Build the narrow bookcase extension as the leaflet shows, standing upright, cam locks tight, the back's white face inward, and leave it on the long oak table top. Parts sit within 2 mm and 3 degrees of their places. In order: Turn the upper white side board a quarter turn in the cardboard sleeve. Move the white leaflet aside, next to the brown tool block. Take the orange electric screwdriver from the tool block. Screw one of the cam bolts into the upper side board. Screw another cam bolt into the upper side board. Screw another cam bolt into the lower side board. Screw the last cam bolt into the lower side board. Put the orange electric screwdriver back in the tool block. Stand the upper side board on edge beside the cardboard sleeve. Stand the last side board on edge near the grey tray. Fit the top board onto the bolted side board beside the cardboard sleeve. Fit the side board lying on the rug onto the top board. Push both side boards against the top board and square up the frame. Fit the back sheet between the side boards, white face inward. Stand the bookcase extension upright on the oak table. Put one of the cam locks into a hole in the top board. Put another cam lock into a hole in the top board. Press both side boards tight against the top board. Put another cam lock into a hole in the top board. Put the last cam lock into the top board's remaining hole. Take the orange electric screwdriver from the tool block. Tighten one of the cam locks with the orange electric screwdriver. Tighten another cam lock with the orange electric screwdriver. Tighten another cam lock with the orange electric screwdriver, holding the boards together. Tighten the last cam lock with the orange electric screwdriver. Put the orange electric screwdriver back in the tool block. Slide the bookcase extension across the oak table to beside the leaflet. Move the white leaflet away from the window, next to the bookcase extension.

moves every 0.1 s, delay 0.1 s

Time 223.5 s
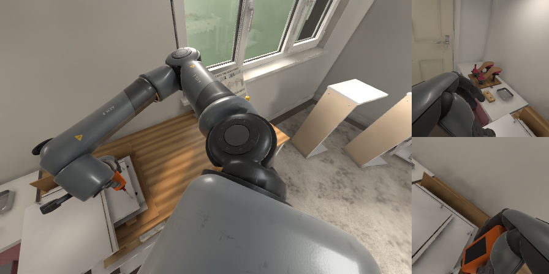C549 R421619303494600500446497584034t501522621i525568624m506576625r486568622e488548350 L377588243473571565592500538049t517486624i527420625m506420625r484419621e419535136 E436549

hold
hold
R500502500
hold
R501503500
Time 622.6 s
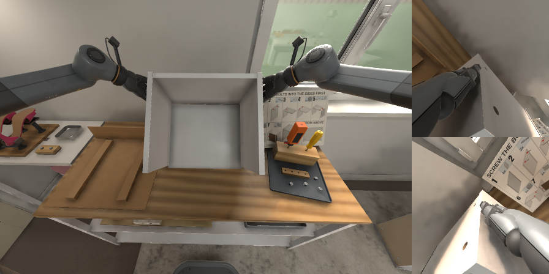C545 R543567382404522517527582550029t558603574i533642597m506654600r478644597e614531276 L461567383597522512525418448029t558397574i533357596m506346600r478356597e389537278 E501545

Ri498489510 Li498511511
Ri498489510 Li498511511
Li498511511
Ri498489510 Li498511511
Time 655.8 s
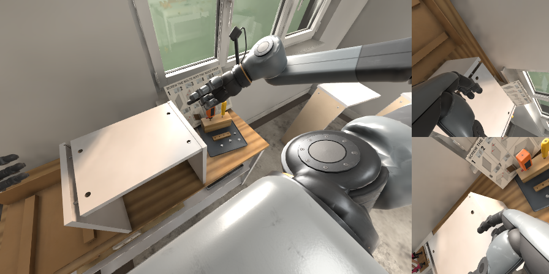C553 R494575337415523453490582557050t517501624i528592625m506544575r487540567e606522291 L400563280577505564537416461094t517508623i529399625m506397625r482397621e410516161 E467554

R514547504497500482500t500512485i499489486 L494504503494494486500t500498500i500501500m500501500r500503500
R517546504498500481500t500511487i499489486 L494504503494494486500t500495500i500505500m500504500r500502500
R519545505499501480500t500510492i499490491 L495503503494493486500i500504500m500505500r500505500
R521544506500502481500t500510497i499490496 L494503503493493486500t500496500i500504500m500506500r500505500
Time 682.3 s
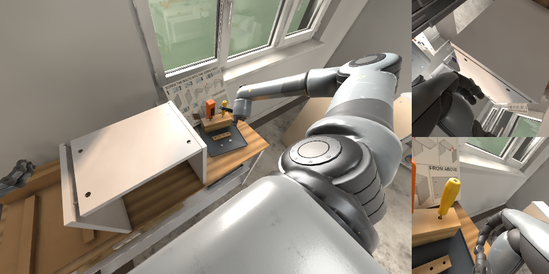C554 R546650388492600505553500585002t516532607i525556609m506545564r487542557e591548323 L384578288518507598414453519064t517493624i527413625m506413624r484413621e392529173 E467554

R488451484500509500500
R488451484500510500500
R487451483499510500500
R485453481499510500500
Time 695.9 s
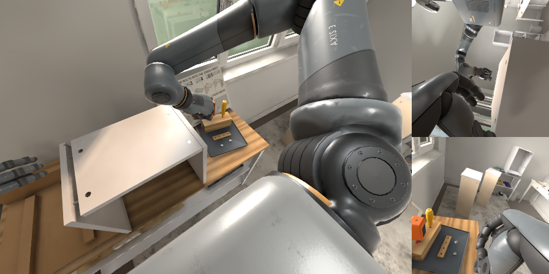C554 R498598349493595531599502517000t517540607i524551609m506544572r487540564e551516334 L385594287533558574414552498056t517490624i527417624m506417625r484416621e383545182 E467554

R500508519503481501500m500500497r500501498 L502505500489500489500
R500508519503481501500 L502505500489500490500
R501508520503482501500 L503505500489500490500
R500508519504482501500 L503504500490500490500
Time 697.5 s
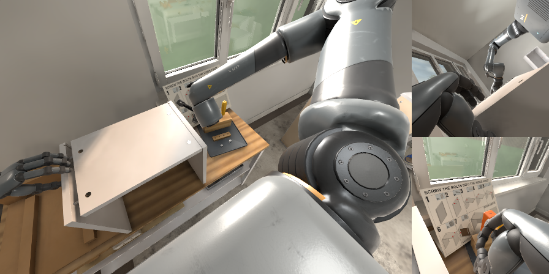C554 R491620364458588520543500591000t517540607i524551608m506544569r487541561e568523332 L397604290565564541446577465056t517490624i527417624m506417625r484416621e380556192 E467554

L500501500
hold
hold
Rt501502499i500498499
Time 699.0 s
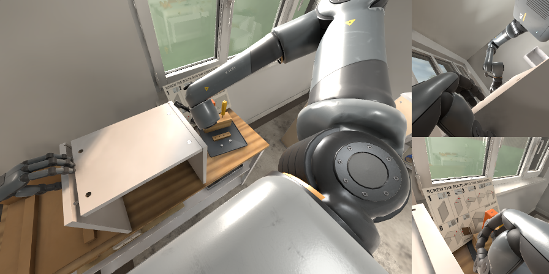C553 R489620363458588520543500590000t517540607i524551608m506544569r487541561e566523333 L398605290564564541446577465056t517490624i527417624m506417625r484416621e380557192 E467554

R497502498 L506500503
R497502498 L506501504
R497501498 L505501504e499497502
R497501498e498497499 L506501504t499498500e500496502
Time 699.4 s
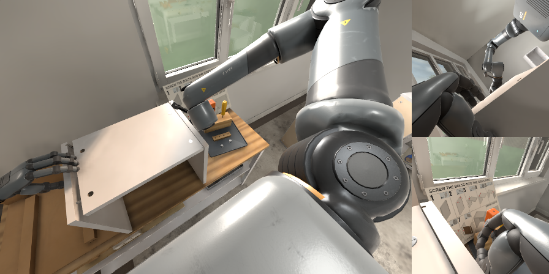C553 R488620362458588520543500590000t517540607i524551608m506544569r487541561e564524334 L400605291564565541446576465058t517491624i527417624m506417625r484416621e380557192 E467554

R497501499e497496500 L506501504
R497501499e497497500 L507501505t498497500
R498502499e498498500 L507502505t498496500
Lt498495500
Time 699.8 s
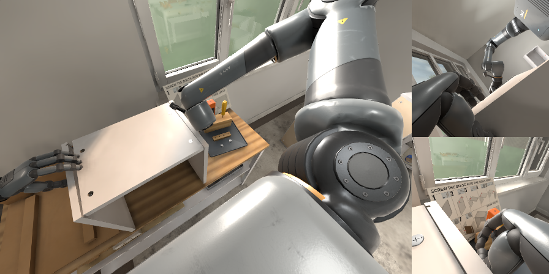C553 R486620361458588520543500590000t517540607i524551608m506544569r487541561e562523334 L402604293564565541446576465059t518493623i527417624m506417625r484416621e380556193 E467554

Lt498493500
R499502500
Lt497492500
L503502504t497491500
R497502499 L504502505502500498500
R496502498 L505502505503500497500t497490500
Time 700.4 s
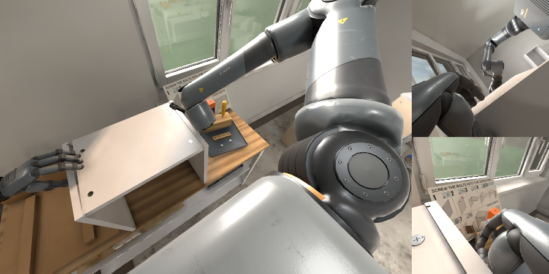C553 R486620361457588520542500591000t516540607i524551608m506544569r487541561e563523334 L403604293564565541446576464060t518493623i527417624m506417625r484416621e380556193 E467554

R495502497 L506502506503501496500t497489500
R494502497 L507502507503501496500t498488500
R493502496 L509503508504501496500t498486501
R492502496t502501500 L510503508504501495500t499484501
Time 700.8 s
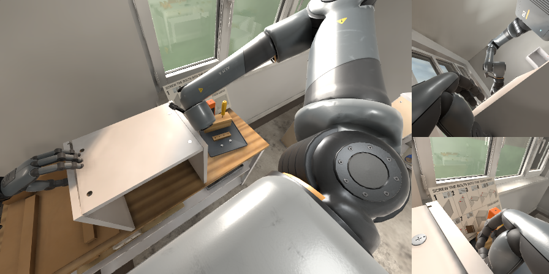C553 R485620360457588519542501591000t515541607i524552609m506544569r487541561e562523335 L403604293566563542448578465062t516495623i527417624m506417625r484416621e380557194 E467554

R491503495 L510504509504501495500t499482501
R490503495 L511505510504501495500t499480500
R491503495i500496499 Lt499478500
L511505509503501495500t499476500
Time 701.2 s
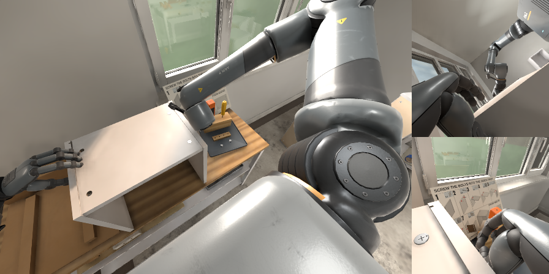C553 R484619360456588519542502591000t514545606i524552609m506544569r487541561e562523335 L403603294567560544450580467065t517498623i527417624m506417625r484416621e380558195 E467554

Ri500497499m500500501r500500501 Lt499475499
Rt503497501i500498499m500500502r500499502 Lt499473499
Rm500500503 Lt499472499
Rm500500503r500499502 Lt499471499
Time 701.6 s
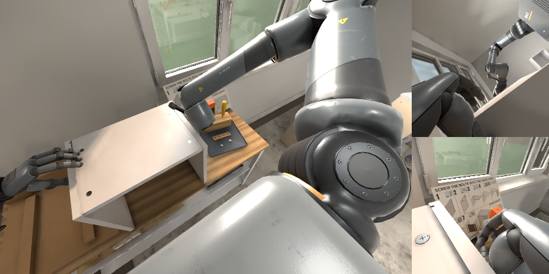C553 R484619360455588518541502591000t514545606i524552610m506544570r487541562e562523335 L403603294567560544451580466064t517497623i527417624m506417625r484416621e380558194 E467554

Ri500498499r500500502 Lt500470498
Rt503496501m500500502r500500502 Lt500469498
Lt500468497
Ri500498499r500500501 Lt500467497
Rm500500501 Lt500467497
Lt501466496
Lt501466496
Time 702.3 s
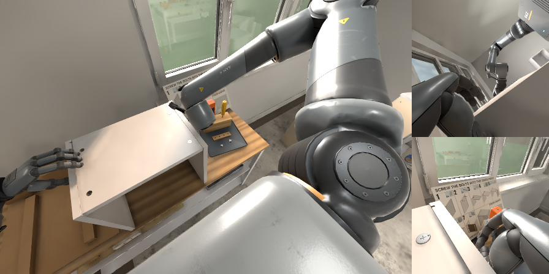C553 R484619360455588518541503591000t514545607i524553610m506544574r487540566e563523334 L403604294567560544451580466061t516494623i527417624m506417625r484416621e380558194 E467554

Lt502466496
Lt502466496
hold
Lt502466495
Lt502465495
hold
hold
Lt503466495
hold
hold
Lt503466495
hold
hold
hold
hold
Lt504466495
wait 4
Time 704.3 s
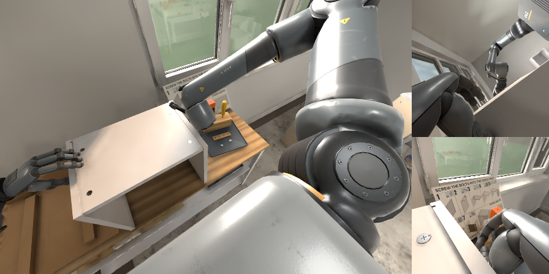C553 R485619360455588517541503591000t513546606i524553610m506544574r487540566e563523334 L402604294567560544451580466058t517492623i527417624m506417625r484416621e380559194 E467554

hold
L513501508
hold
Lt503466494
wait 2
Rt504496501
Lt503467495
Lt503468495
hold
Rr500500501
hold
Lt503469495
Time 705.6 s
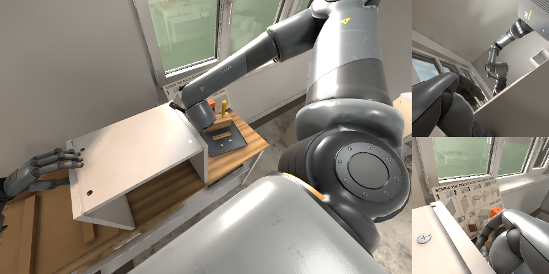C553 R485619360455588517541503591000t513546606i524553610m506544574r487540566e564523334 L402605294567560544451580467057t517491623i527417624m506417625r484416621e380559194 E467554

hold
hold
Lt503469496
Lt503470496
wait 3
Ri500499499 Lt503470496
Rm500500501
Lt502471496
Ri500498499
hold
Rm500500499
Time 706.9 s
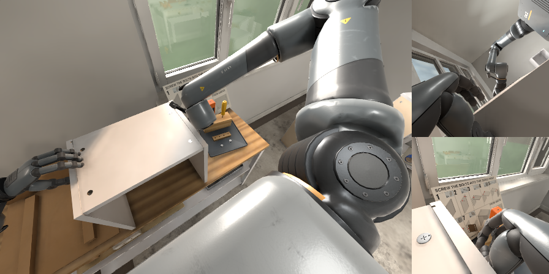C553 R485619360455588517541503591000t513547606i524553610m506544574r487540567e564523334 L403605294567559544451580467058t516491623i527417624m506417625r484416621e380559194 E467554

hold
Lt502472497
hold
Rt503495501
Lt502472497
hold
hold
Lt502472497
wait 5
Rt503494501
Lt502473497
hold
hold
Rr500500499
Rt503495501
hold
Rt503494501 Lt502473498
hold
hold
hold
Rt503495501m500500499
hold
Rr500500499 Lt501472497
hold
hold
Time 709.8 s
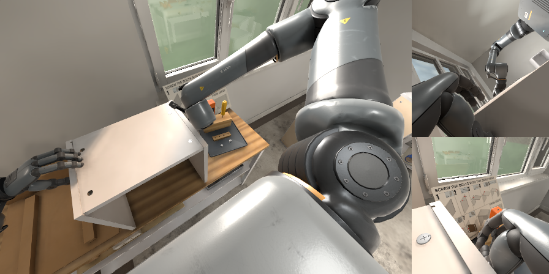C553 R484619360455588517541503591000t513547605i524553610m506544573r487540565e563523334 L403604294567559544451580467059t517493623i527417624m506417625r484416621e380559194 E467554

hold
Lt501471497
hold
Rt503494501
Lt500479499i500501500m500501500r500501500
Lt500490500i500502500r501506500
L511503506i500504500m500502500r501507500
Ri500498499 L510504506t500490500
Rt503495501m500500499 L509506505
L508507505
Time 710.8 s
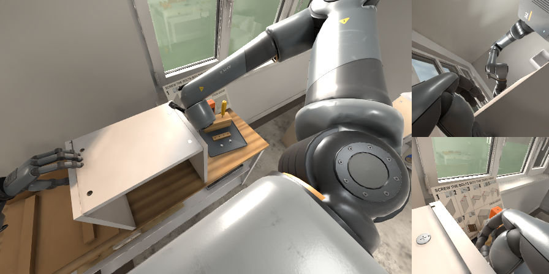C553 R484619360455588517541503591000t513546605i524553610m506544573r487540565e562523334 L403604294567559544451581467061t517496623i527420624m506418625r485422621e379559194 E467554

Ri500498499r500500499 L508508505
Rm500500499
hold
hold
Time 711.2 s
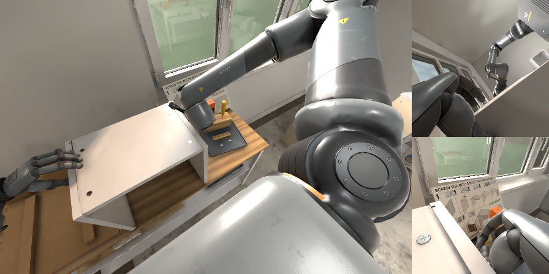C553 R484619360455588518541503591000t513546605i524553609m506544572r487540564e562523334 L402604294567559544451581467059t518495623i526421624m506419625r485423621e379559195 E467554

hold
Rm500500499r500500499
Ri500498499
hold
hold
Rt504496501
hold
hold
hold
Ri500498499
R491504498
hold
Rt504497501
Rm500500499r500501499
hold
hold
hold
Rm500500501r500500501
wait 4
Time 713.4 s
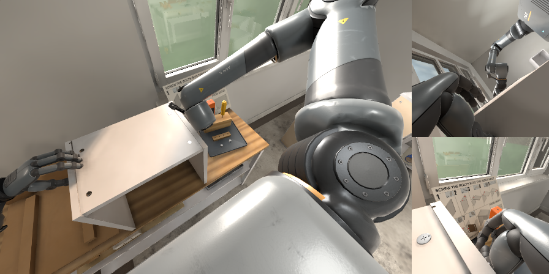C553 R484619360455588518541502591000t513546605i524552609m506544571r487541563e562523335 L402604294567559544451581467059t518495623i526421624m506419625r485423621e379559195 E467554

L509507507
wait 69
R493504499 L507506506
R494504499 L505506505
R495504500 L503505504
R496504500t503497501 L502505502
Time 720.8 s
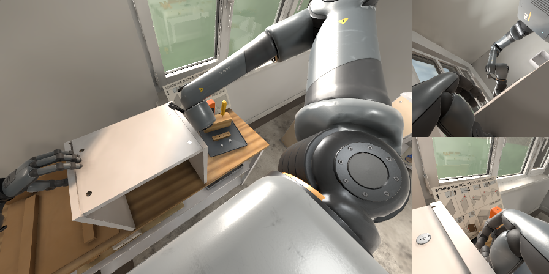C553 R484619360455588518541502591000t513545605i524552609m506544571r487541563e562523334 L402604294568559544451581468058t518495623i526421624m506419625r485423621e379559195 E467554

R497503501m500500499r500500499 L501504502
R497503501 L499503501
R498503502i500498499m500500498 L498502500502501498500t499493500i500499500r500498500
R499503502r500500499 L496500498t499495500i500498500m500499500r500496500
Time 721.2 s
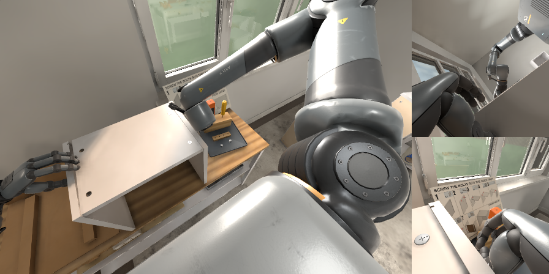C553 R485619360456588519541501591000t514543606i524552609m506544570r487541562e562523334 L401604293569557544452582468056t518492623i526421624m506419625r485423621e380559194 E467554

L493499497t499497500i500497500r500495500
Ri500499499 L490498495
R500501500 L490499494
L491499493r500499500
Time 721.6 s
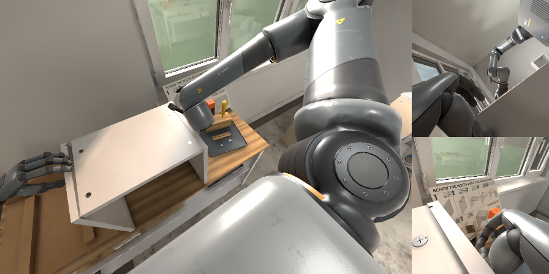C554 R485620360457588520542500591000t515543606i524551609m506544569r487541562e561523334 L398603291569556545453583470054t517489623i527418624m506418625r484418621e380559193 E467554

L494500496
hold
hold
hold
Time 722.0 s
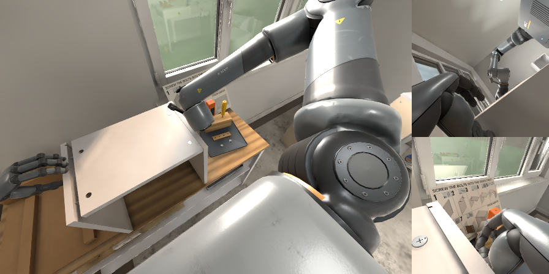C554 R485620360458588520543500590000t515543606i524551609m506544569r487541562e561523334 L396603289570556545453583470054t517489623i527418624m506418625r484418621e380559193 E467554

hold
hold
Rt501499500 L500502499
hold
Ri500500499
L500501499
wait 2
Lt500501501i500498501
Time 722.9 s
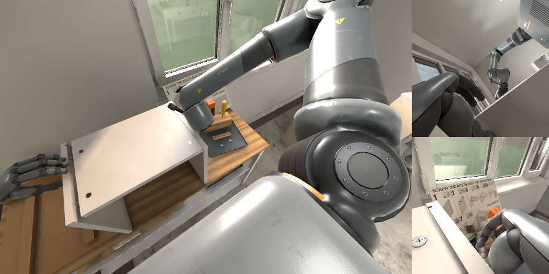C554 R485620360458588520543500590000t515542606i524552608m506544569r487541562e561523334 L396603289570556545453583470054t517489623i527418624m506418625r484418621e380559193 E467554

Lt500506501i501492501m500496500r500506498
Lt500514501i501484501m500488501r502523489
Lt500520499i502483500m500480501r503540466
Lt500518498i502484498m500480500r502535452
Lm500486499
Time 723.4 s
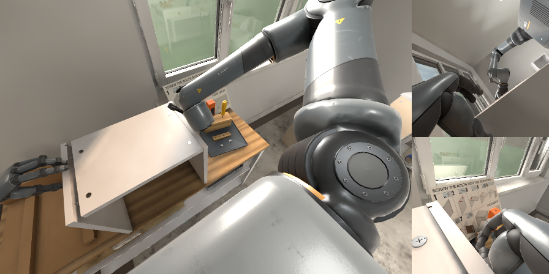C554 R485620360458588520543500590000t515542606i524552608m506544569r487541562e561523334 L396603289570556545453583470087t517505624i528400625m506403626r487450600e380559193 E467554

hold
Lt500502499r500501493
Lr500499495
hold
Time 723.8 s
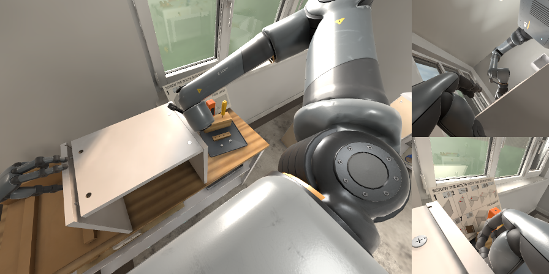C554 R485620360458588520543500590000t515542606i524552608m506544569r487541562e561523334 L396603289570556545453583470096t517512622i529395624m506393625r487461570e380559193 E467554

Ri500499499
Rt501500500
hold
hold
Ri500499500
hold
hold
hold
Ri500499499
hold
hold
hold
hold
hold
hold
hold
hold
hold
hold
hold
Rt501499500
hold
hold
hold
hold
hold
hold
hold
hold
hold
hold
hold
hold
hold
hold
hold
Rt501500501
hold
hold
hold
Rt501500500
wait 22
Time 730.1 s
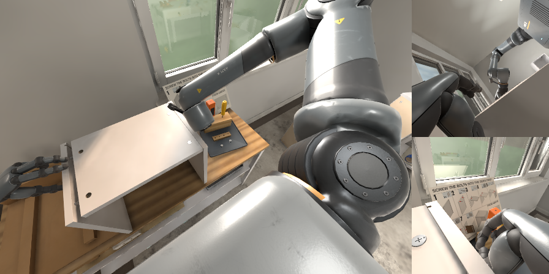C554 R485620360458588520543500590000t515542606i524552609m506544569r487541562e561523334 L396603289570556545453583470096t517513622i529395624m506393625r487459567e380559193 E467554

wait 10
L498501502499500502500t500495502i500501501m500501500
L495502505498500503500t500486502i499506501m500507500
L494502506497500504500t500482502i499511501m500512500
L494502505497500504500i499513500m500512500
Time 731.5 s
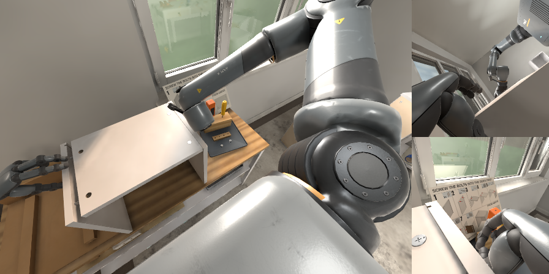C554 R485620360458588520543500590000t515542606i524552609m506544569r487541562e561523334 L394603290568559544450581468090t517505624i528400625m506397625r487459567e380559194 E467554

L496502503t500490500i499511500m500511500
Lt500489500i499510500m500512500
Lt500486500i499511500m500512500
Lt500487500i499511500m500512500
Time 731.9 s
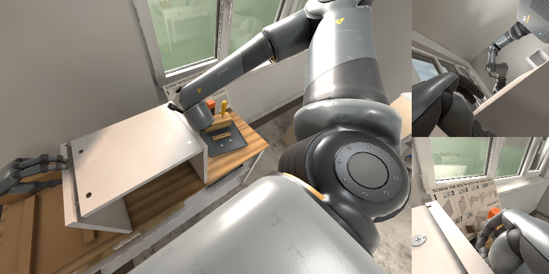C554 R485620360458588520543500590000t515542606i524552609m506544569r487541562e561523334 L393604292566562542448579467060t517489624i527414625m506412625r487459567e380559195 E467554

Lt500490500i499511500m500512500
Lt500493500i499511500m500512500
Lt500498500i499506500m500505500
Lt500497500i500505500m500506500
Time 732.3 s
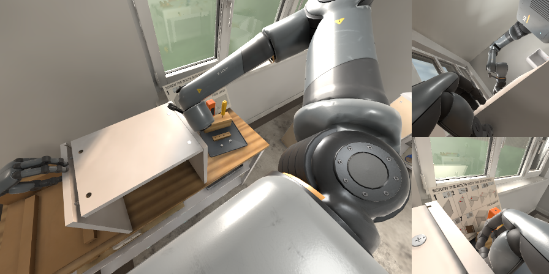C554 R485620360458588520543500590000t515542606i524552609m506544569r487541562e561523334 L393604292566562542448579467034t517477624i526428625m506427625r487459567e380559195 E467554

Lt500497499i500503499m500502499
L501501501t500498500i500502500m500503500
L504501502
L507500504m500501500
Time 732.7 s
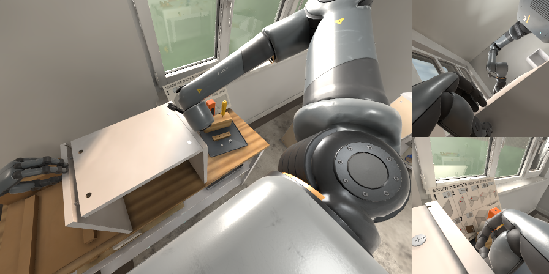C554 R485620360458588520543500590000t515542606i524552609m506544569r487541562e561523334 L394604292566562542448579466028t517475624i526431625m506430624r487459567e380559195 E467554

L507501504
R499501499 L506501504
R498501498 L506501504t500500499
R497501498 L506501504
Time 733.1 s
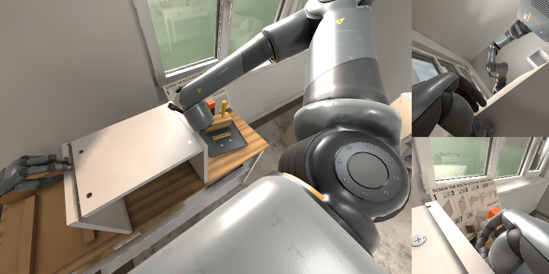C553 R485620360458588520543500590000t515542606i524552609m506544569r487541562e561523334 L396604293566562542448578466029t517476624i526431625m506431624r487459567e380559195 E467554

R496502498 L506502504
R496502498 L506502504t499498499
R496502497 L507502505t499496500
R495502497 L508503506t499495500
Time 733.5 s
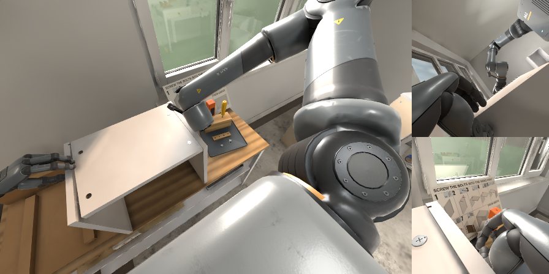C553 R484620360457588520542500591000t514543605i524552608m506544569r487541562e561523335 L397603294566562542448578466032t517479623i526431625m506431624r487459567e379559196 E467554

R494502497 L508503506t499493500
R493502496t502497501 L509504506t498492500
R492502495 L510504507t498490499
Ri500499499 Lt498489499
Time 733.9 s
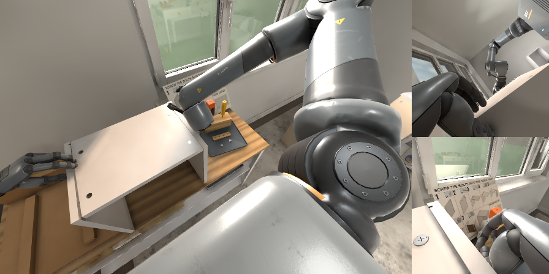C553 R484620360456588519542501591000t514545605i524552609m506544569r487541562e561523335 L398603295565563542447578465034t517482624i526431625m506431624r487459567e379558196 E467554

L509505507t498487499
Lt498485499
Lt498484499
Lt498483498
Lt499482498
Lt499481497
Lt499480497
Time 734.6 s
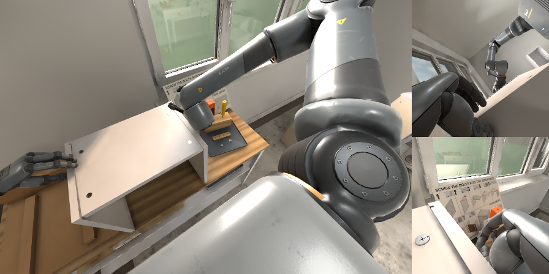C553 R484620360456588518541502591000t513546605i524553609m506544569r487541562e562523335 L398603295564564542447577465033t517481624i526431625m506431624r487459567e379558195 E467554

Lt499480497
Lt500479496
Lt500479496
Lt500479496
Lt501478495
hold
Lt502477495
hold
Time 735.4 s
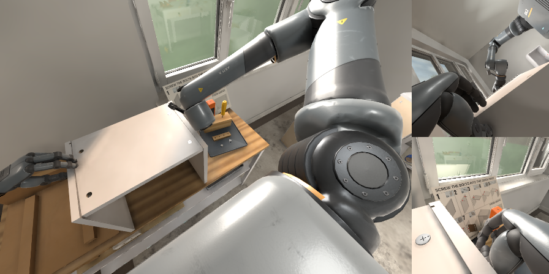C553 R484620360455588518541502591000t513546605i524553609m506544569r487541562e562523334 L398603295564564542447577464031t516478624i526431625m506431624r487459567e380558195 E467554

Lt502477495
hold
Lt502476494
Lt503476494
L511502506501501500500t503475494
L512502507500501502500
L513502507499502503500
L514502507498502503500t503475494
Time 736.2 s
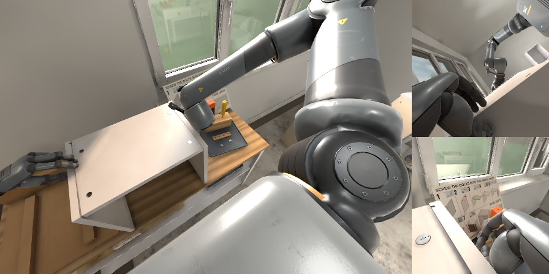C553 R484620360455588518541502591000t513546605i524553609m506544569r487541562e563523334 L399604295562567541444575463030t516477624i526431625m506431624r487459567e380557195 E467554

R492502494 L514502507498502503500
L514503507498501503500
L514503507499501503500t504474494
L514503507499502503500
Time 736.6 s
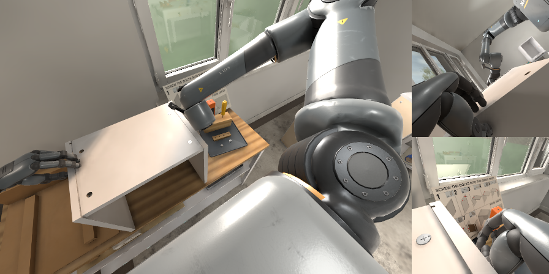C553 R484619360455588518541503591000t513547605i524553609m506544569r487541562e563523334 L399604296556574537439568459030t516477624i526431625m506431624r487459567e379554194 E467554

L514503507498502503500
L514504507498501502500t504473493
L513505507499502501500t504472493
L512505506500502499500t504470492m500499502
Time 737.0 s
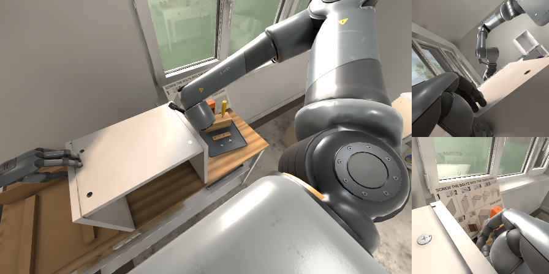C553 R484619359455588518540503591000t512547604i524553609m506544569r487541562e563523334 L400604296550579534434561456031t516479624i526431625m506432623r487459567e379552194 E467554

L512506506
Rt504495502 Lt504469492m500498503
Lt503479495i500504499m500497502
Ri500498500 Lt501491499i499506500
L512508507t501494499m500497501
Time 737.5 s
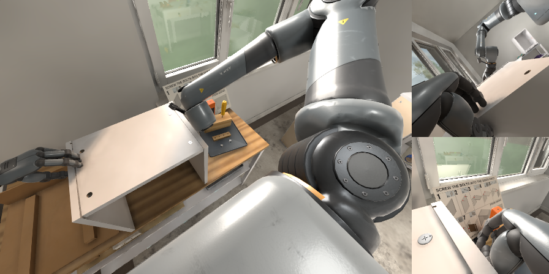C553 R484619359455587518540502592000t512547604i524553609m506544569r487541562e563523335 L400603296550580534433560456031t516480624i525433625m506433623r487459567e379552195 E467554

Ri500498499 Lt501492499i500501500m500498501
Ri500498499 Lt501484498i500501499m500503499r500500499
R490503498m500500501r500500501 L508510505t501483498m500504499r500500498
Lr500500498
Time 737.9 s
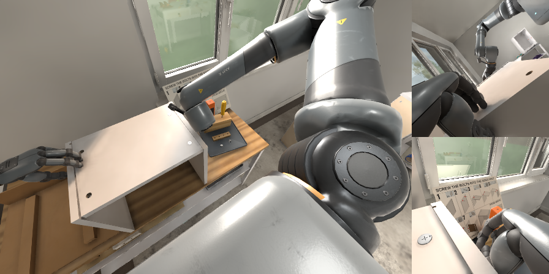C553 R484619359455587518540502591000t512547605i524552609m506544569r487541562e561523335 L400603297549581533433559456036t516486624i525435624m506432624r487459566e379552195 E467554

Lr500500498
Rm500500501
Rt505496502i500498499
hold
hold
hold
Rm500500501r500499501
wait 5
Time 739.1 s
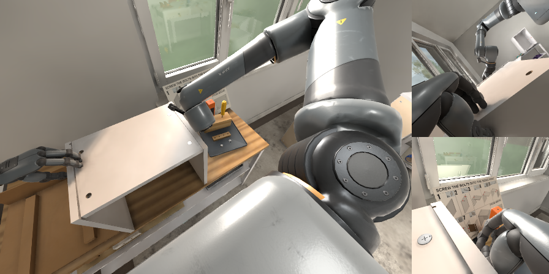C553 R484619359455587518540502591000t512546605i524552609m506544571r487540563e561523335 L400603297549581533433559456035t516486624i525435624m506434624r487459564e379552195 E467554

hold
hold
Ri500498499
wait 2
R492503499 L506508505r500500499
R493503500 L504507503
R494503500t505497502 L503506502
R495503500i500498499 L501504502t501488499
R496502501 L500503501502501497500t501497500i500501500
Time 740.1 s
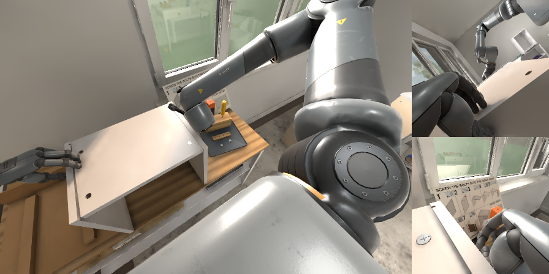C553 R484619359455588518541502591000t513545605i524551609m506544571r487540563e562523335 L400603296550580533433560456034t516485624i525435624m506434624r487459563e379551195 E467554

R497502501 L498502500502501496500t500501500i500499500
R498502501t504498501 L495501498503501495500t500502500m500499500
R499502501 L492501495505500493500t499500500i500499500m500500501
R500502501t503499500 L489502493506500490500t500501500i500499500m500499500
